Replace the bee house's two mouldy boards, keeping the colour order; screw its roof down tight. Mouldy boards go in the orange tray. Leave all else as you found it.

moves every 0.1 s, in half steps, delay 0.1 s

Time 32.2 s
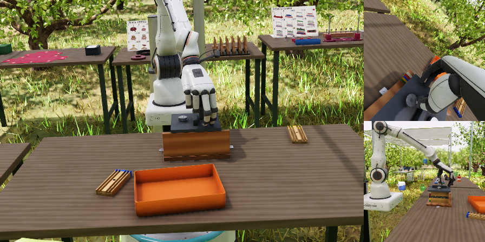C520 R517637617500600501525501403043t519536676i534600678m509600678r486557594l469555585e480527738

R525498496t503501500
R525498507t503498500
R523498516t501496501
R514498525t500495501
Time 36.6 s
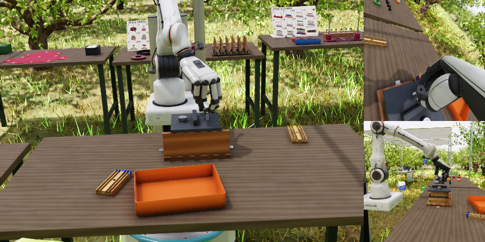C520 R519630625500600500566500425020t521542676i534586678m509579677r486559580l469559573e479526742

R522496421500518500500
R527506409500520500500
R525518407498520500500
R525528409496520499500
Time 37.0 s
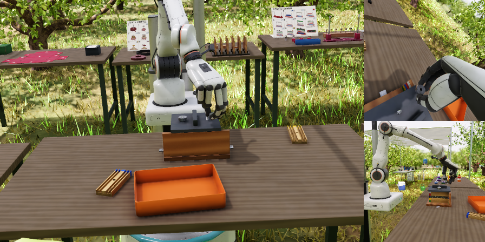C520 R523630610499600501557502418020t521542676i534586678m509580677r486560580l469559573e482528728

R524540415496520499500
R522550423496522499500
R518564432496522499500
R516576446496520499500
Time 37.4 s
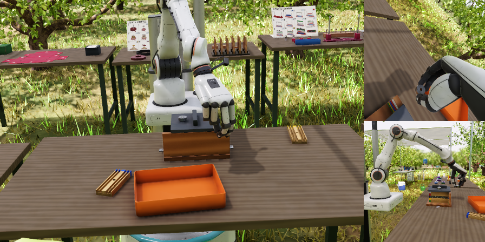C520 R529641589499600502541502409020t521542676i534586678m509580677r486560580l469559573e487534710

R511584461496520499500
R506582479496518499500
R504564491494514499500
R500540498496510499500
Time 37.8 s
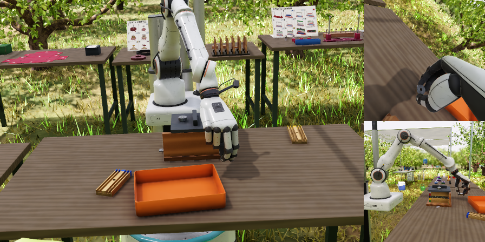C520 R531659581500600502528502404020t521542676i534586678m509580677r486560580l469559573e492542697

R498526502
R495524503498502502500
R497522504498500502500
R500514502
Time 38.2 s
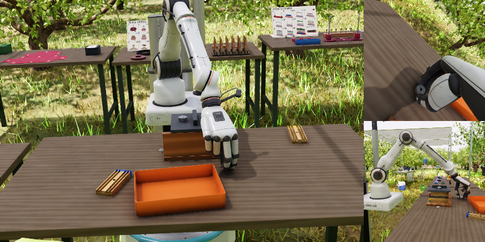C520 R531666581500600500525501403020t521542676i534586678m509580677r486560580l469559573e493544694

R498504502t501508498i499495498m500497499
R498502502t499500500i500499500m500499500
Rt500499500i500501500m500501500
Rt500498500i500502500m500502500
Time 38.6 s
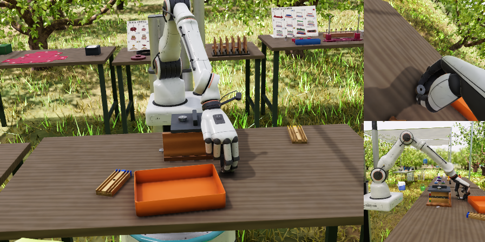C520 R532668581500600500525500403022t521541676i534587678m509580678r486560580l469559573e494545693

Rt500498500i500503500m500503500
Rt500498500i500503500m500503500
Rt501491500i500510500m500513500r500499502l500499502
Rt501486500i500516499m500518500r500497509l501497508
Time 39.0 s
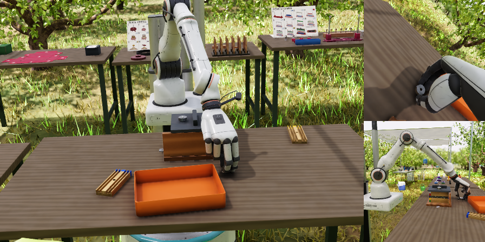C520 R532668581500600500525500403026t521539676i534590678m509584678r486560580l469559573e494545693

Rt501485500i499516499l500499506
Rt500489500i499509500r500499505l500499503
Rt500493500i500499500r500500503l500500502
R498488502r500500503l500500502
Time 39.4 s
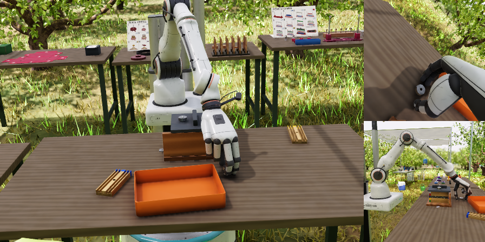C520 R532668581500600500525500403057t522525676i533606677m509600678r486557588l469557579e494545693

R498476502t500505500i501499500r500500505l501499506
R498470502i500498500r500500504
R498472502t500506500l501499503
R497466504500504500500t500505500
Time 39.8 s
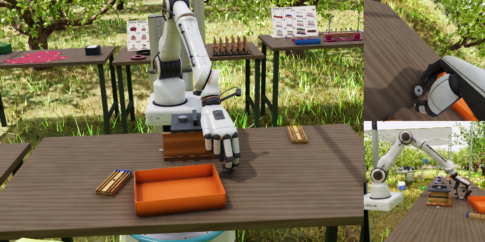C520 R531663581500600500525500403054t522527676i534603678m509601678r486557593l470556584e493543695

R495452505500508500500t500504500i500498500m500499500
R489430516500512500500t500504500
R479414527500516500500t500501500i500500501
R468410541500518500500t500506499i500498500m500496499r500500497l501500498
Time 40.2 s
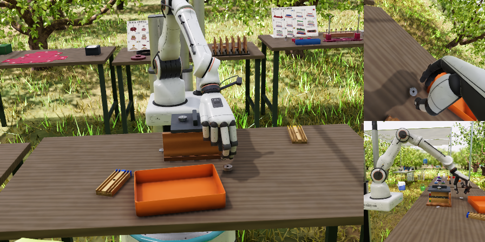C520 R530651583500600499518499402048t522531676i534600677m509600678r486557594l470556585e492540701

R460420554502518500500t499502500i500499500m500500501r499500500l501500500
R452432564502518500500t500504500i500498500m500498500r500500499l500500499
R446444574502518500500t500498501i500501500m500502501r500500501l500500501
R441458579504518501500t500499501r500500501
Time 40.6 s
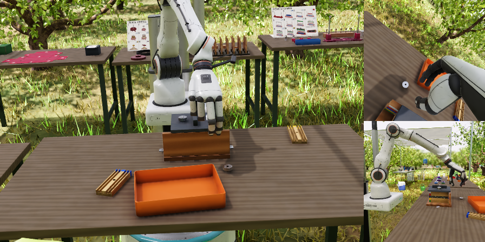C520 R521635594501600499504499400043t522534676i534599678m509599678r486557593l470556584e487531717

R438466582504518503500i500501500
R436478584504518503500
R436486584502518500500
R436498582502518500500
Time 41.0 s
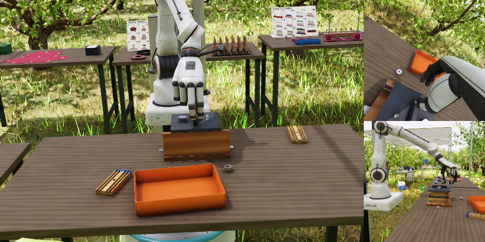C520 R508628612501600499490499401046t521533677i534600678m509600678r486557594l470556584e481527737

R439508578504516503500
R454516563504514503500
R470520543504510503500
R482524523
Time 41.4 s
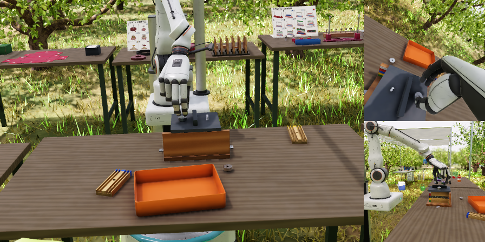C520 R496630627501600498478499402046t521533677i534600678m509600678r486557594l470556584e477527753

R492524509504502501500
R498526502
R500528500
R500520500
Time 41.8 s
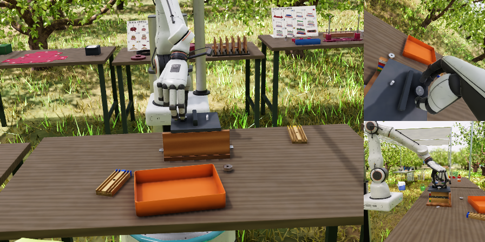C520 R495635629500600500477500403046t521533677i534600678m509600678r486557594l470556584e477527753

hold
R498498502
hold
hold
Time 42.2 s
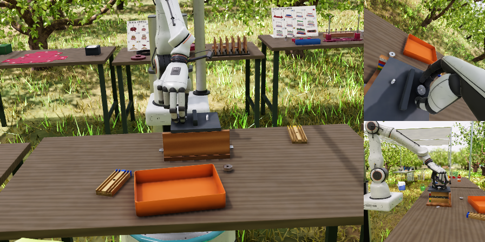C520 R495638629500600500477500403046t521533677i534600678m509600678r486557594l470556584e477527752

R496500489
R491500474
R482500474
R476498486
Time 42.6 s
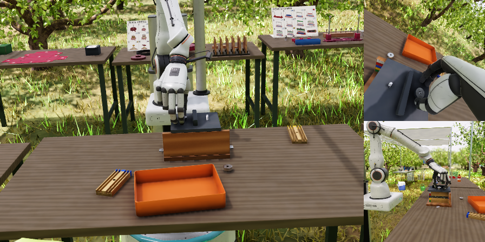C520 R494638625500600501477501403051t522528677i534600678m509600678r486557594l470556584e478526749

R474498487t499507499
R477500482t499509498
R484500475t500510498
R495500473t502510498
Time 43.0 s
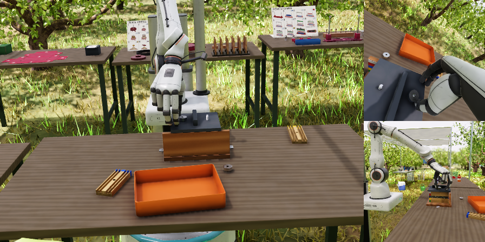C520 R489638622500600501477501403050t519528677i534600678m509600678r486557594l470556584e478526747

R507498473t504509499
R516498477
R523496486t506504500
R527498497t506500501
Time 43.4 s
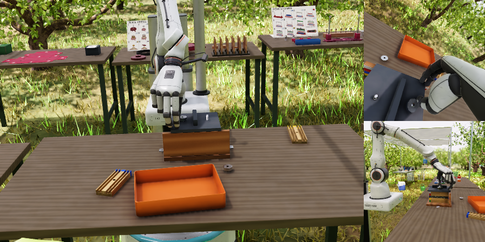C520 R490638617500600501477501403041t518538675i534600678m509600678r486557594l470556584e479526741

R528498505t506496501
R526500515t505493502
R518502526t504490502
R510502532t502487503
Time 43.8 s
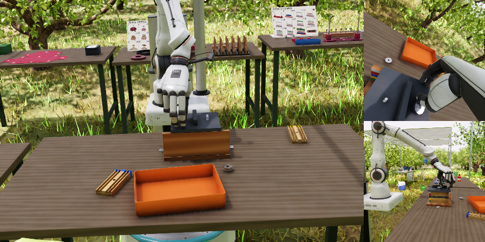C520 R496637617500600500477500403034t524545674i534600678m509600678r486557594l470556584e479526741

R500502535t499482503
R488502534t493481503
R477502528t491482502
R468504519t489485501
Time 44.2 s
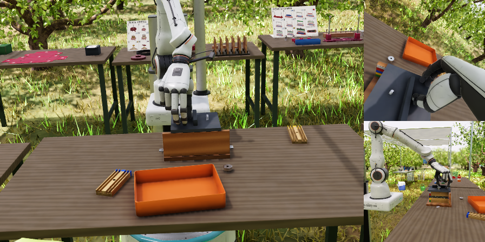C520 R496637623500600500476500403048t533531677i534600678m509600678r486557594l470556584e478526746

R467502504t489496500
R471500493t490502499
R479498484t495507499
R485498479t501509499
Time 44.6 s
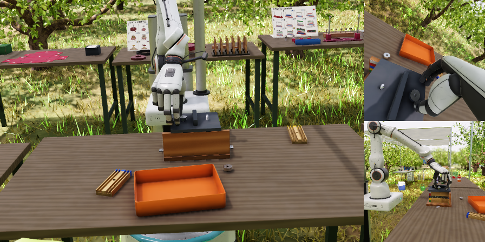C520 R490637623500600500476500403057t520522678i534600678m509600678r486557594l470556584e478526748

R496500477t503509500
R507498475t504507500
R516498479t505508500
R523498484t507506500
